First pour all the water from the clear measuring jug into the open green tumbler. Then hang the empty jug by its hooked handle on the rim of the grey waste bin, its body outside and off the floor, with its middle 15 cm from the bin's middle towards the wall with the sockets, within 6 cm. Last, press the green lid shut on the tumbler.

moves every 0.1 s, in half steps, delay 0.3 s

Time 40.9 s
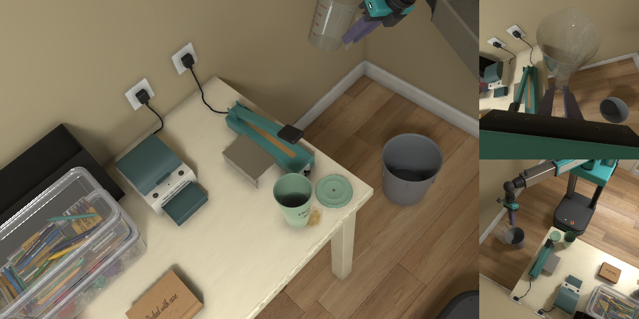C557 R534724477446581524581541541022e577668435

R572564555515490485500
R572566550512490485500
R570570547510492485500
R570576542510492485500
R569578536510490485500
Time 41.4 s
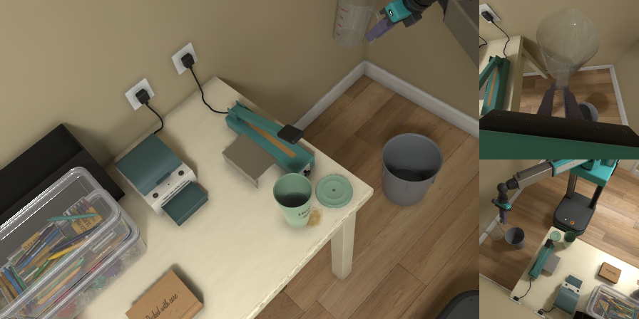C557 R554741493455584531581523554022e588680446

R568582530509490486500
R565584525506492486500
R560586520504492486500
R552580513503492489500
R543568509503494492500
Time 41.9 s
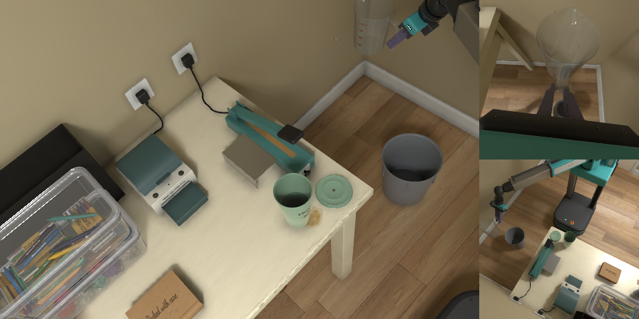C557 R572762503464587534578508562022e599696454

R532548506502496495500
R522530502500498496500
R509514500
hold
hold
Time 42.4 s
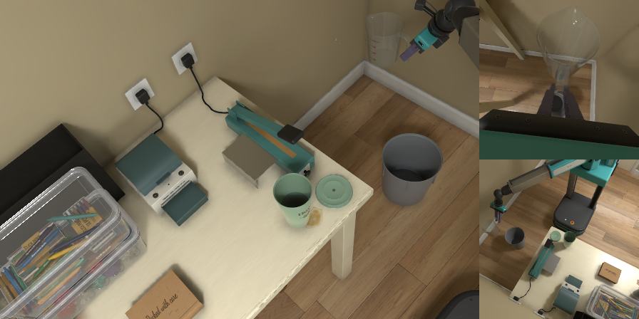C557 R584780506469589533575501566022e607712458

hold
hold
R500498500503500501500
R500500500
R500508500e502508499
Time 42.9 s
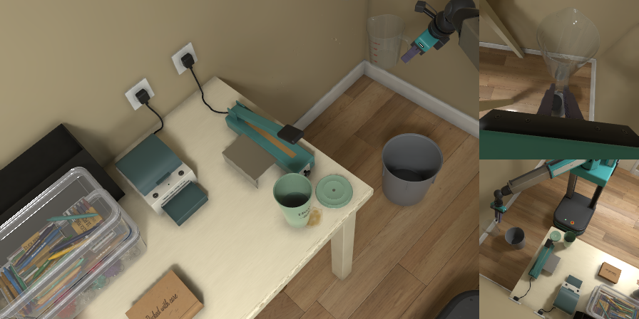C557 R585781506470589533575500566022e607713458

R500518500e503518501
R500528500e500528500
R500536500e503538501
R500546500e501546502
R500556500e501556502
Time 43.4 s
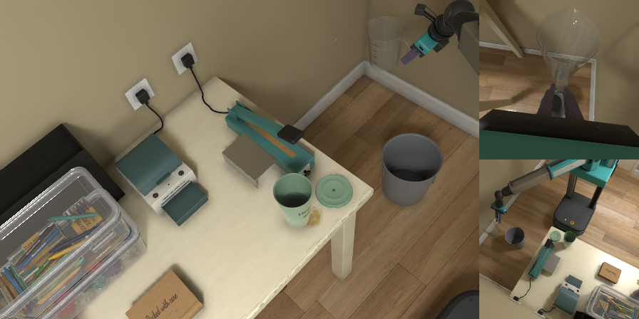C557 R585784506470589534575500566022e607716458

R500558500e501558502
R500554500e501554502
R500546500e501546502
R500544500e501546502
R500544500e501546502
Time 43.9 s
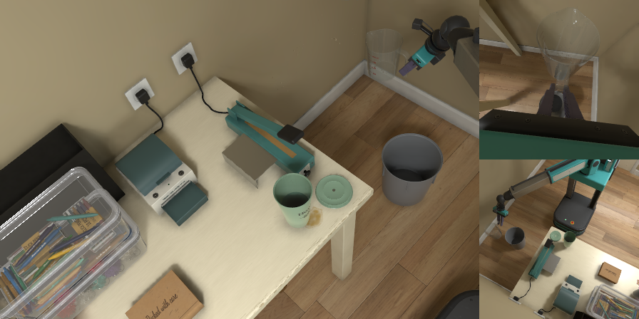C557 R585798506470589534575500566022e607729458

R500544500e501546502
R500544500e501544502
R500546500e501546502
R500544500e501546502
R500544500e500546500
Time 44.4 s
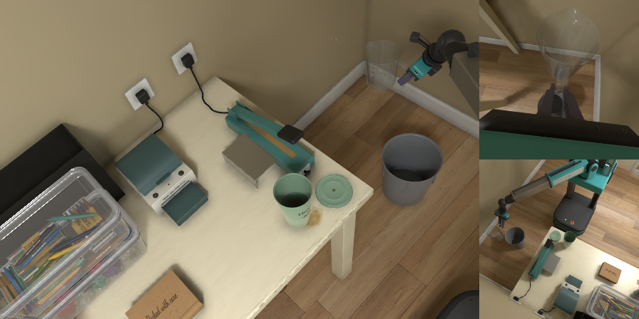C557 R585811506470589534575500566022e607742458

R500544500e500546500
R500544500e501544502
R500544500e501546502
R500544500e500544500
R500542500e500542500
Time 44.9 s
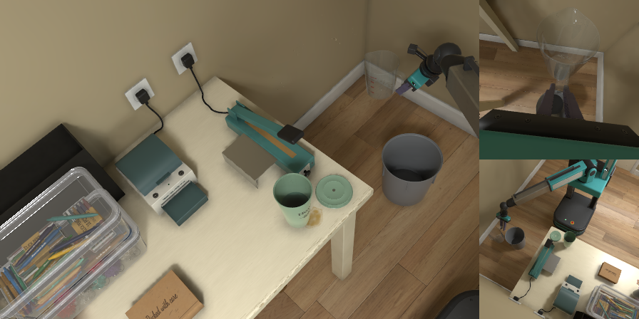C557 R585823506470589534575500566022e607754458

R498534501e500536500
R500524500e502526499
R500514500
hold
hold
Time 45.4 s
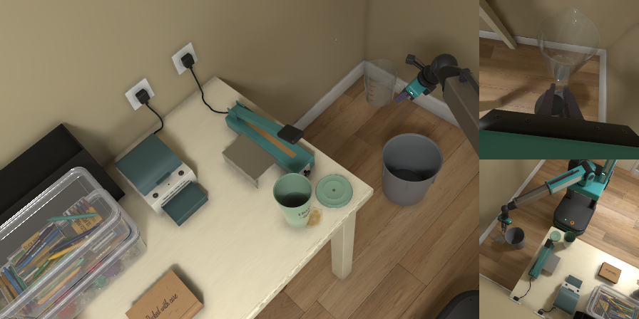C557 R585834506470589534575500566022e607766458

hold
hold
R500502500
R500510500e502512499
R500522500e500522500
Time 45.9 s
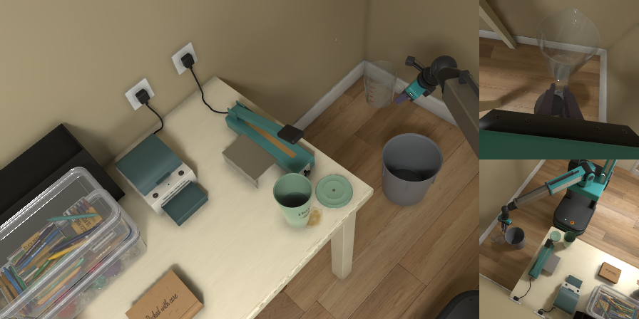C557 R585836506470589534575500566022e607768458

R500532500e500532500
R500538500e502540499
R499550498e502550499
R500556500e500556500
R500556500e501556502
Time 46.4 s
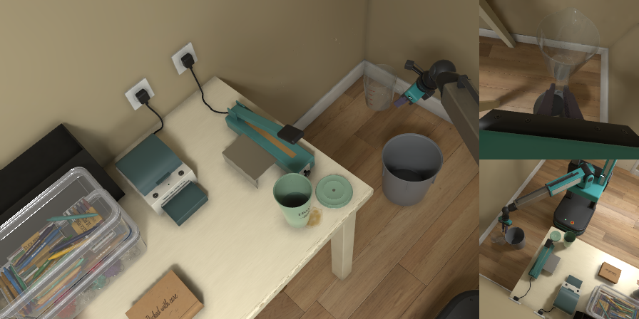C557 R585841506470589534575500566022e607772458

R500552500e501552502
R500546500e501546502
R500542500e501544502
R500542500e501544502
R500546500e501548502
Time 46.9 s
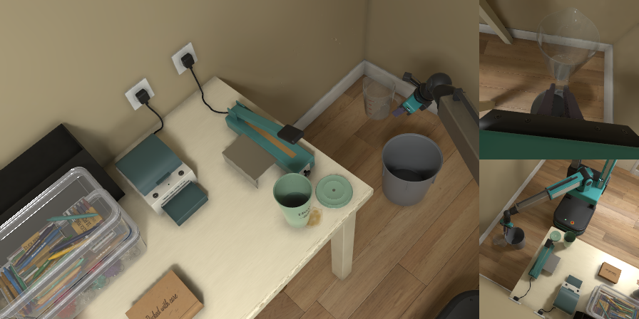C557 R585856506470589534575500566022e607787458

R500546500e501548502
R500544500e500546500
R500544500e500546500
R500544500e501544502
R500546500e501548502
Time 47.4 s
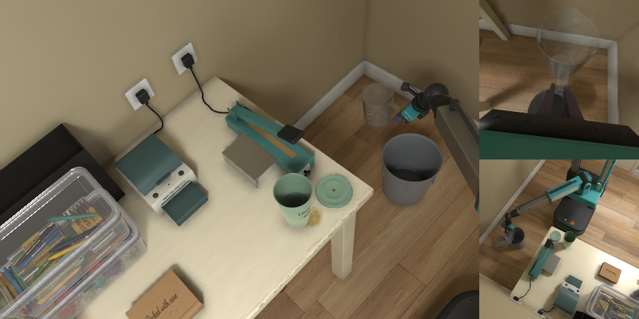C557 R585868506470589534575500566022e607799458

R500544500e500546500
R500546500e500546500
R500544500e500544500
R500542500e500542500
R500534500e500536500
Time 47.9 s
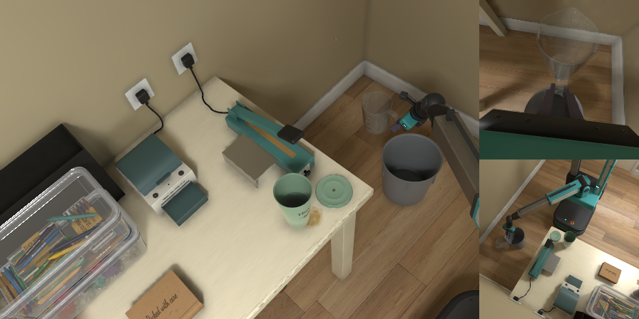C557 R585881506470589534575500566022e607812458

R500524500e503524501
R500512500
hold
hold
hold
